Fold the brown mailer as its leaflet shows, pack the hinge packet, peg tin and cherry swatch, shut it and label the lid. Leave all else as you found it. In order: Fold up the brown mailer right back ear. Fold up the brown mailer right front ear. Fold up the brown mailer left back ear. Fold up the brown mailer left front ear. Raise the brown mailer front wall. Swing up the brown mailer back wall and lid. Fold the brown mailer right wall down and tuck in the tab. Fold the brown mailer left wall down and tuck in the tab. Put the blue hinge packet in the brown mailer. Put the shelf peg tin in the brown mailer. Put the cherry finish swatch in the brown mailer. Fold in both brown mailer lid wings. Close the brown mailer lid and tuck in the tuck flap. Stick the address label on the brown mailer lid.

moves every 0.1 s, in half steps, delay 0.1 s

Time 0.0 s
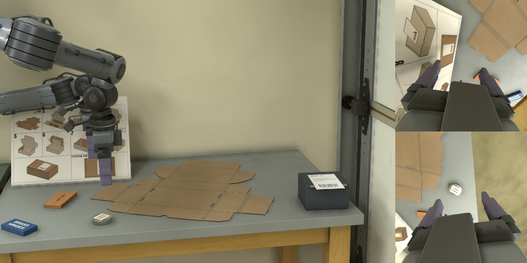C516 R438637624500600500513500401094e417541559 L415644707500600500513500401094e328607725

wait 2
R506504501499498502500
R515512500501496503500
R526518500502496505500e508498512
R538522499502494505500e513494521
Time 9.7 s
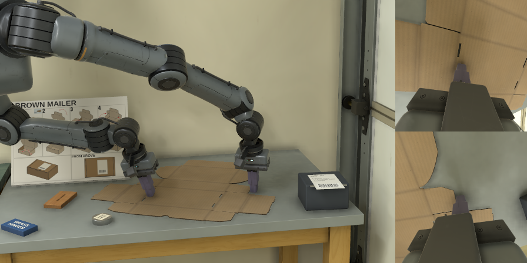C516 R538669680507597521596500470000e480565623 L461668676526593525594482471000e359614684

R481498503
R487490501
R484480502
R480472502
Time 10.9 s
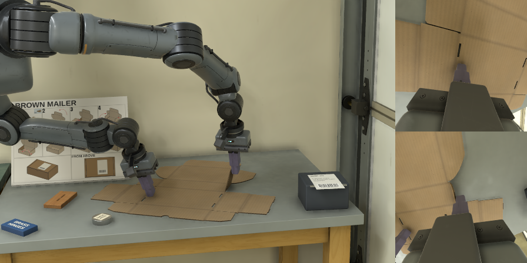C516 R523655685507597521596500471000e491550611 L461668676526593525594481471000e359614684

R450518511
R455532509
R465540507
R472544504
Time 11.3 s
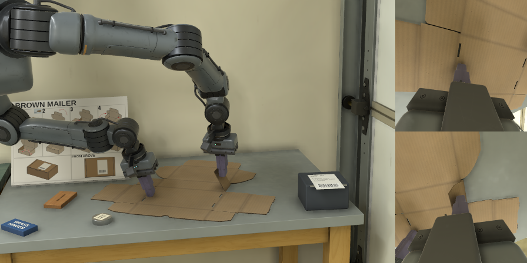C516 R514661688507597521596500470000e489553613 L461668676526593525594481471000e359614684

R482540501
R492530494
R499486476
R505446452
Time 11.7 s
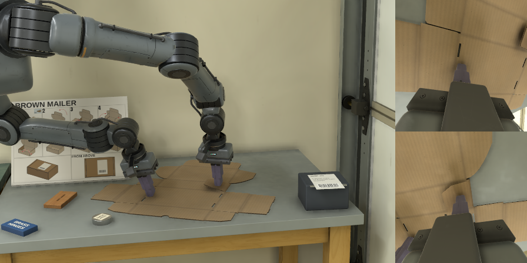C516 R512665687507597521596500470000e489556612 L461668676526593525594481471000e359614684

R511448424497500501500e537452424
R511478403495500502500e529466421
R511500392492500503500e521478424
R513506393490500504500
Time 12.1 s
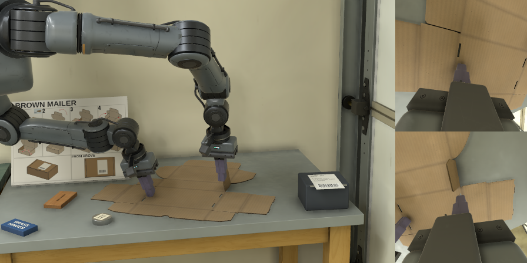C516 R515657668506598518595500470000e496548595 L461668676526593525594481471000e359614684

R515512393487500505500
R517514392488500503500
R519518393490500504500
R518518401490500504500
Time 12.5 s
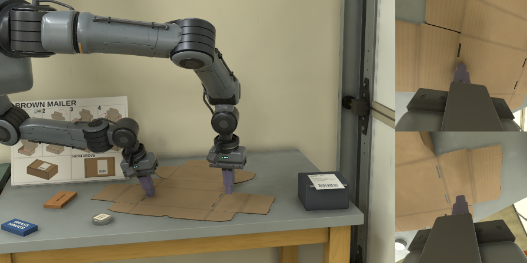C516 R520660645503599510596500470000e497547581 L461668676526593525594481471000e359614684

R510512437492500503500e501494477
hold
R496502498
hold
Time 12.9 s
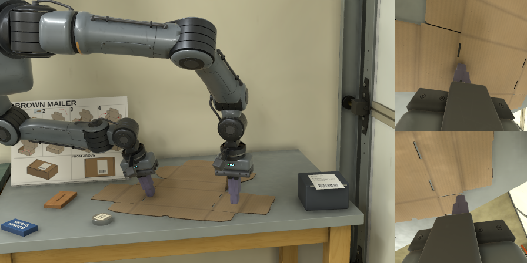C516 R522661637502600507596500470000e497546578 L461668676526593525594481471000e359614684

hold
hold
R495502496
R493504495
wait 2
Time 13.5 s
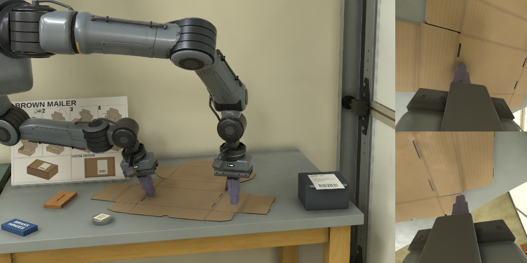C516 R521662637502600507596500470000e497546578 L461668676526593525594481471000e359614684

R502528470497500501500
R507552449
R503546458497500501500
R498526484
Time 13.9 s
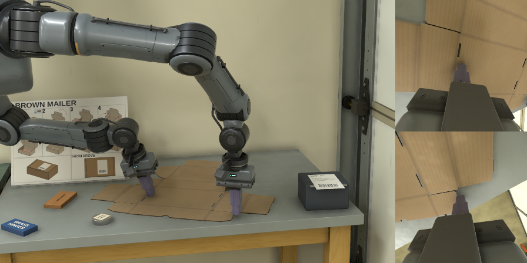C516 R523669630501600505595500470000e497550577 L461668676526593525594481471000e359614684

R487512499
R480504502
R480500500
R482492501
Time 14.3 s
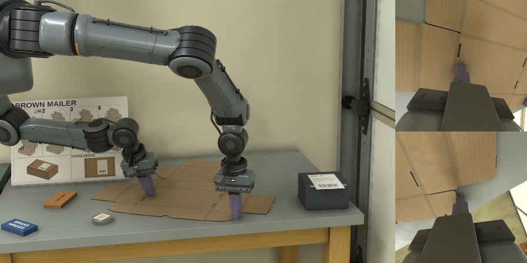C516 R522670630502600505595499470000e497550576 L461668676526593525594482471000e359614684

R481482503
R476474505
R469468506
R463466510e502476490
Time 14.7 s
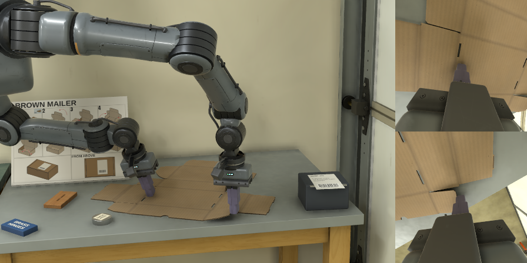C516 R520663631503600505595498470000e497547574 L461668676526593525594482471000e359614684

R455472514e501478492
R448476515e502486496
R441484516
R437494516
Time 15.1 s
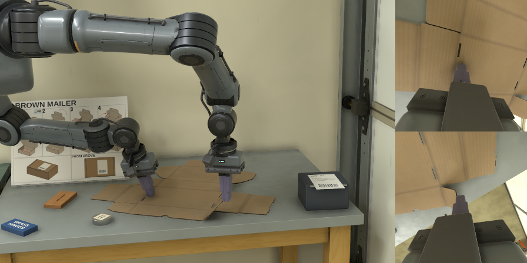C516 R513656633503600505596499471000e497543572 L461668676526593525594482471000e359614684

R442502514
R450502511
R450518511
R454532511
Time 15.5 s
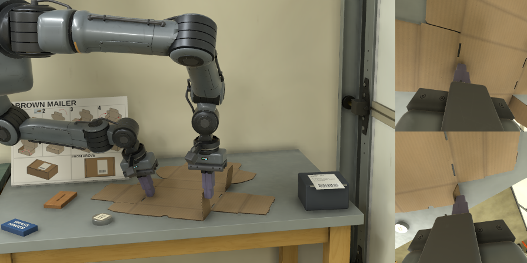C516 R502658637502600505595500470000e497544573 L461668676526593525594481471000e359614684

R462540508
R474542504
R485540500e498516519
R492530499
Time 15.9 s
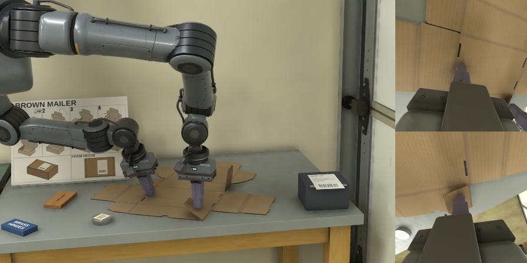C516 R496666639501600505595500470000e497549578 L461668676526593525594481471000e359614684

R504484502
R511444509500494500540
R510446528498464499540
R501474544496430498540e502476551
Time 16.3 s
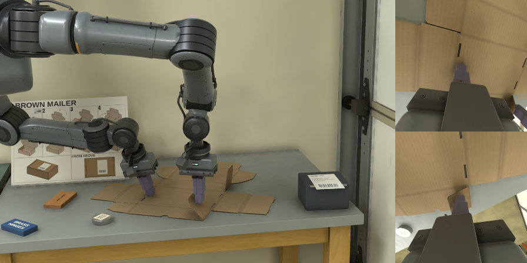C516 R498659642501600505598500482000e497545579 L461668676526593525594481471000e359614684

R496488555496416498540e499476569
R497490553496414498540e495480568
R493498551496412498540e492498560
R487508551498412499531e490510559
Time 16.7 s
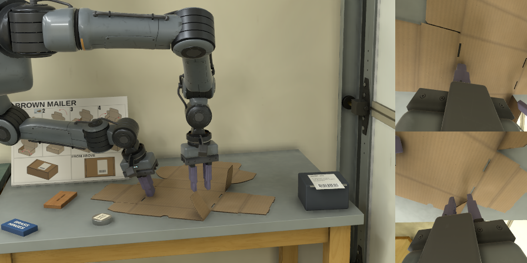C516 R498656654500600503589499545043e497542593 L461668676526593525594481471000e359614684

R482518549498414499500e486504564
R481526544496414498500
R484540537496422498500e479522559
R487554525498436499500e481538540
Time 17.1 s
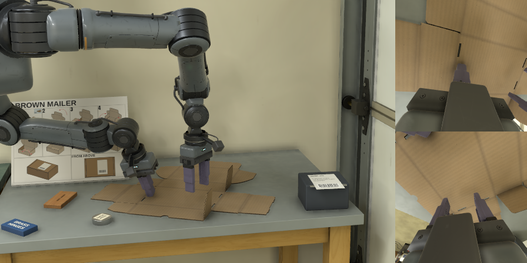C516 R495662665500600500545500589060e493545607 L461668676526593525594481471000e359614684

R490550509500462500500
R494536498
R495528491
R491522490
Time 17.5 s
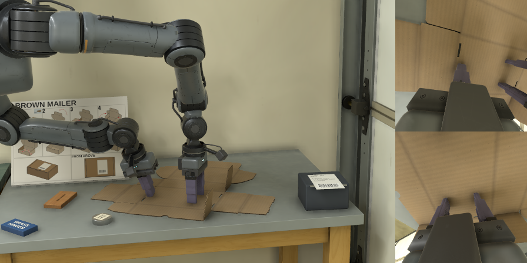C516 R494669666500600500529500596060e491550611 L461668676526593525594481471000e359614684

R489522489
hold
hold
L496512498
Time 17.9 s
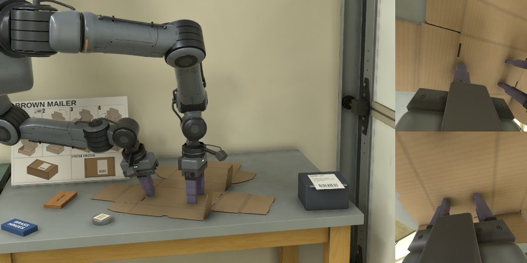C516 R494669666500600500529500596060e491550611 L461668676526593525594482471000e359614684

L504492502
L496464520502502505500
L482444542502502510500
L462466569503500512500
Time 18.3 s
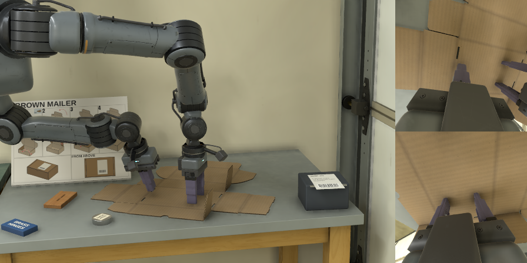C516 R494669666500600500529500596060e491550611 L460661681521594526594487470000e360614686

L451494584503500512500
L446508592503500512500
L446514590503500512500
L455532576504500510500
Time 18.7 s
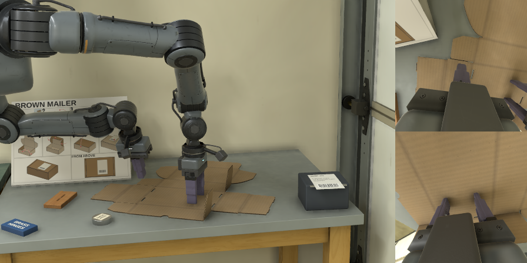C516 R494669666500600500529500596060e491550611 L450661701513595528595496470000e353615691

L464546559503500508500
L478540532
L490524509
L505512493
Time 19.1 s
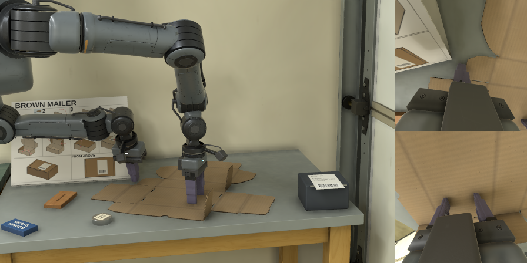C516 R494669666500600500529500596060e491550611 L446669709510595529595500470000e350615693

L513504490
L510498491
L508492492500500500500
L509478493
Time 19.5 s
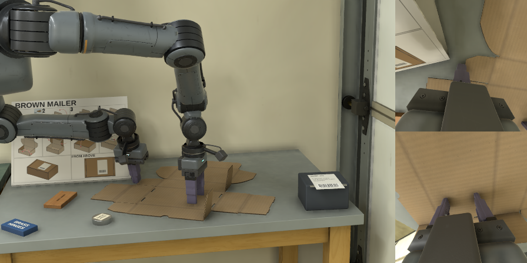C516 R494669666500600500529500596060e491550611 L447668709508595530595501470000e352615693

L515468491500500496500
L521464487498500490500
R489522491500500500500 L528464486495500485500
L536466483493500482500
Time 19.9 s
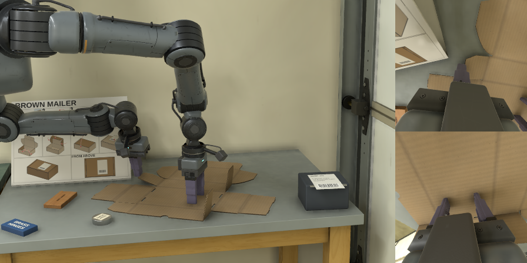C516 R494669666501600500530500595060e491550610 L450661708512595529596497471000e353614693

L539470480493502480500
L544478478494502478500
L540488482493500482500
L539494486494498484500
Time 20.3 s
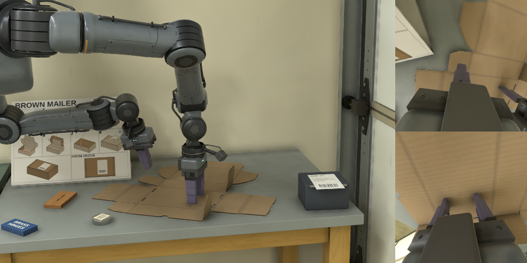C516 R494669666501600500530500595060e491550610 L460656705525594524594482470000e355615688

L544504484497500488500
L542516483499500493500
L536530487
L526538489
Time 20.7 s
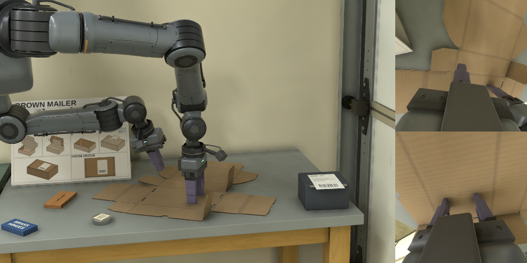C516 R494669666501600500530500595060e491550610 L469659702531592523593476471000e362613685

L517542492
L507540494
L499526493
L481482483
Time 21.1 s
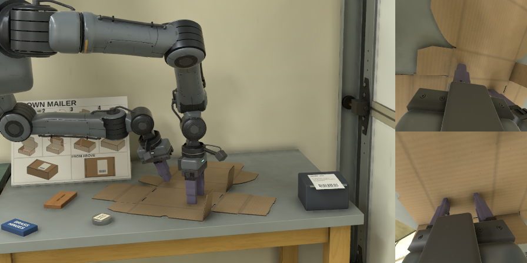C516 R494669666501600500530500595060e491550610 L473666700531592523593476471000e365612684

L461444468
L442452447501500503500
L429480433501500507500
L419500424503500512500
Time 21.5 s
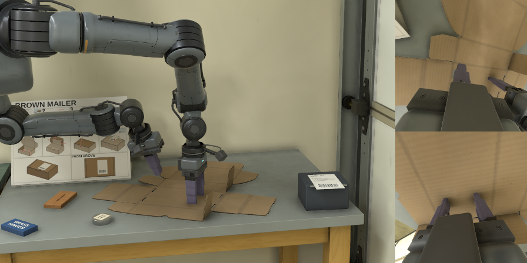C516 R494669666501600500530500595060e491550610 L462657690529593523593478471000e356615686

L417506424505500515500
L419512424504500517500
L419514424506500518500
L419514424506500518500
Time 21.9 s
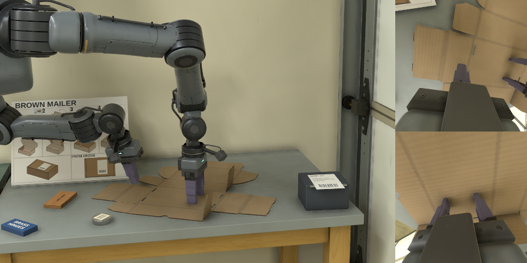C516 R494669666501600500530500595060e491550610 L446659674519594527595489470000e352615691

L418520428504500517500
L429536437503500514500
L445550451502500510500
L468542473
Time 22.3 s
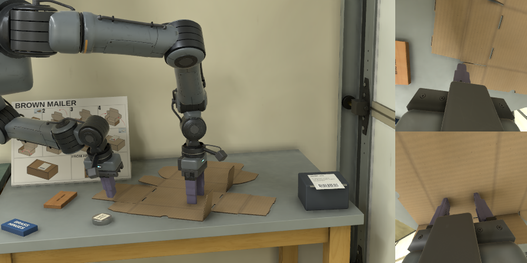C516 R494669666501600500530500595060e491550610 L432666661510595530595499470000e350615692

L487526490
L502512494
L512504492499500502500
L512498492
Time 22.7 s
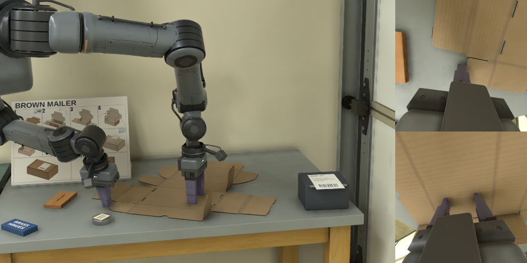C516 R494669666501600500530500595060e491550610 L432669659509595530595501470000e351616690

L507492494
L509478493
L514468493
L521462492496500490500
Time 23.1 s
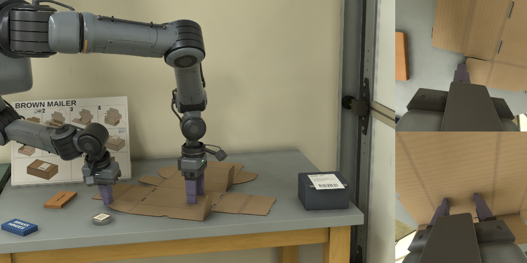C516 R494669666501600500529500596059e491550610 L432665659508595530595502470000e352615690

L528462490494500482500
L535466489495500481500
L542470488495500481500
L547478485493500480500
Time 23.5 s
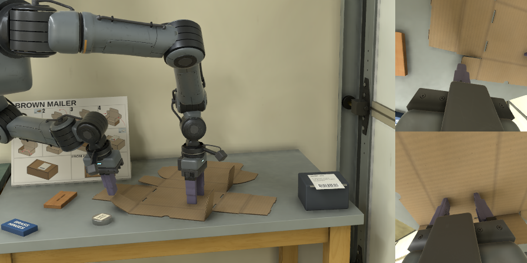C516 R494669666501600500529500596060e491550610 L439658656519595527595490470000e354614691

R490522493 L536484487493500482500
L539494486494500482500
L543504486497498486500
L541518485499500493500
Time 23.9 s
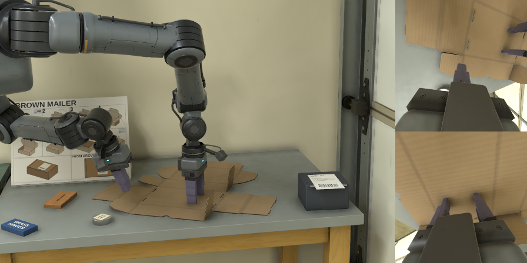C516 R494669666501600500529500596060e491550610 L449656653530592523593477471000e357614688

L537528485
L527538488
L517542492
L506538496
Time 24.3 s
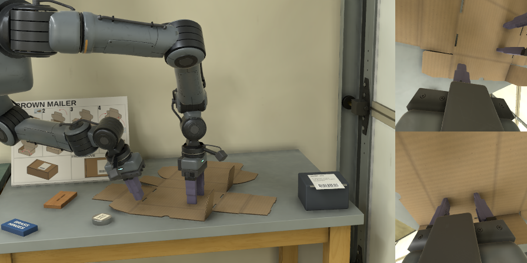C516 R494669666501600500529500596060e491550610 L456664651531592523593476471000e360614681

L501524498
L494484499
L491442501500500500540
L489420500500500500540
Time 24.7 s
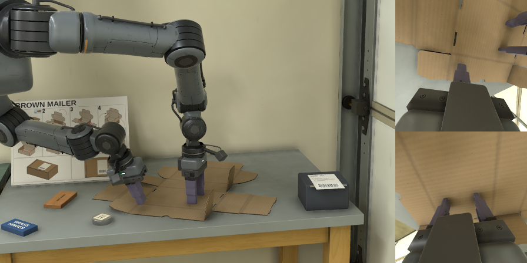C516 R494669666501600500529500596060e491550610 L457660651531592523592476471000e361614682

L486418498500500500540
L480428500500498500540
L480444502499498502540e501496518
L484470502499500502540
